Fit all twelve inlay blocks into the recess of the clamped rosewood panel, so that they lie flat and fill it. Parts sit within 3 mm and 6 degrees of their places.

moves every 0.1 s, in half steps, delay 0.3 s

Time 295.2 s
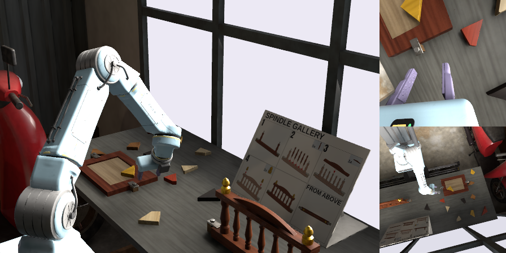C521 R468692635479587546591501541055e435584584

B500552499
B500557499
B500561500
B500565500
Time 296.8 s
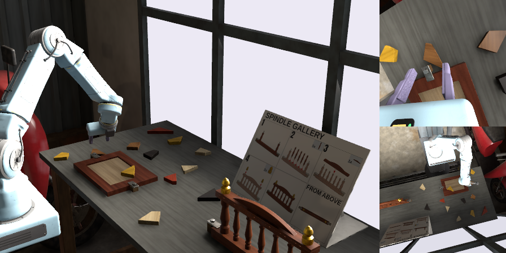C521 R412692714479587545591501540055e379584663

B499508500
hold
hold
hold
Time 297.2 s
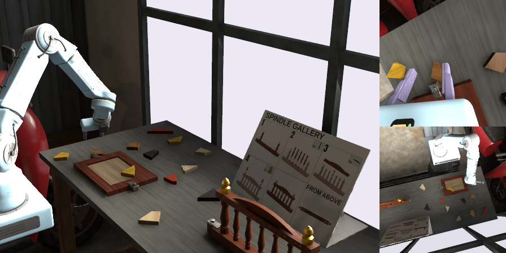C521 R406692722479587546592501540055e375584669

hold
R521504476493470495500
R538510453488444493500
R540526456488448493500
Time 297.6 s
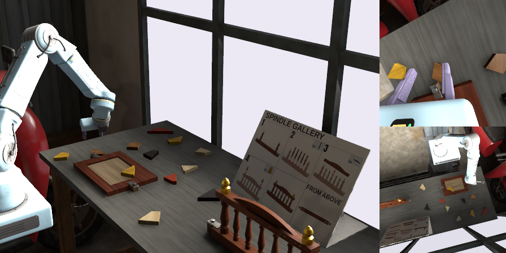C521 R407692722479587546591501540055e375584669

R524538473491468494500
R509528489496486498500
R504512495
hold
